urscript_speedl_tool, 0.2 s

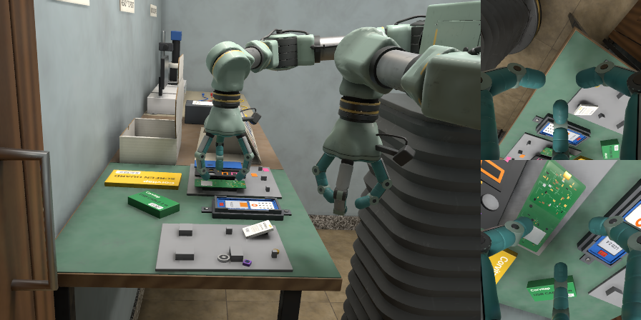R -20 312 918, 0 100 0, 17 0 -99, 68, tips 0 -42 147, 36 21 147, -37 21 146. L 189 270 648, 0 100 0, -40 0 -92, 36, tips 0 26 133, 22 -13 133, -22 -13 133. Base. Camera 1235, 2 29 96, 100 -7 0

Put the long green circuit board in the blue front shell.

speedl(in_tool([0.002, -0.041, -0.005, 0.00, 0.00, 0.17]), a=5) # right
rq_move(133) # right
set_thumb([0.000, 0.000, 0.000]) # right
set_index([0.000, 0.000, 0.000]) # right
set_middle([0.000, 0.000, 0.000]) # right
speedl(in_tool([0.000, -0.002, -0.001, 0.00, 0.00, 0.00]), a=5) # left
rq_move(191) # left
set_thumb([0.000, 0.000, 0.000]) # left
set_index([0.000, 0.000, 0.000]) # left
set_middle([0.000, 0.000, 0.000]) # left
set_base([0.000, 0.000, 0.00])
